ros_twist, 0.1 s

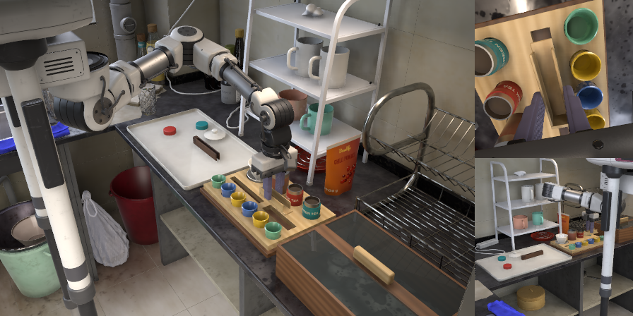R 619 -212 97, 0 0 -100, -100 -2 0, 25. Base. Camera 14 -985 784, 46 72 -51, 84 -54 -1

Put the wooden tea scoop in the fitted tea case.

twist: {linear: {x: 0.002, y: -0.028, z: -0.086}, angular: {x: 0.00, y: 0.00, z: -0.04}}
gripper: {position: 0.000}
cmd_vel: {linear: {x: 0.000, y: 0.000}, angular: {z: 0.00}}
